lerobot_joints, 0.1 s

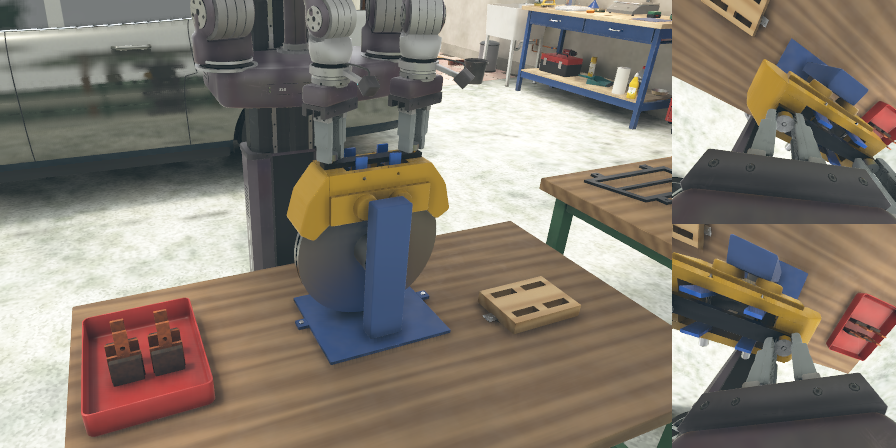R joints -20 11 37 104 0 28 167, 374 -77 1063, 1 0 -100, 54 -84 0, 24. L joints -18 11 35 106 1 27 -141, 371 87 1062, 0 -1 -100, 37 -93 0, 24. Torso joints 848. Base. Camera 1196 -398 1377, -82 33 -46, 37 93 1
{"right_j1.pos": -19.7, "right_j2.pos": 10.6, "right_j3.pos": 37.2, "right_j4.pos": 103.6, "right_j5.pos": -0.1, "right_j6.pos": 28.1, "right_j7.pos": 167.1, "right_grip.pos": 25, "left_j1.pos": -18.1, "left_j2.pos": 11.5, "left_j3.pos": 35.1, "left_j4.pos": 106.0, "left_j5.pos": 0.5, "left_j6.pos": 27.3, "left_j7.pos": -140.5, "left_grip.pos": 26, "t1.pos": 847.7, "forward.pos": 0.0, "left.pos": 0.0, "turn_left.pos": 0.0}

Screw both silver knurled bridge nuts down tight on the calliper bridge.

{"right_j1.pos": -19.7, "right_j2.pos": 10.6, "right_j3.pos": 37.2, "right_j4.pos": 103.5, "right_j5.pos": 0.0, "right_j6.pos": 28.2, "right_j7.pos": 168.1, "right_grip.pos": 0, "left_j1.pos": -18.2, "left_j2.pos": 11.4, "left_j3.pos": 35.2, "left_j4.pos": 106.0, "left_j5.pos": 0.4, "left_j6.pos": 26.9, "left_j7.pos": -141.2, "left_grip.pos": 0, "t1.pos": 847.8, "forward.pos": 0.1, "left.pos": 0.0, "turn_left.pos": 0.0}
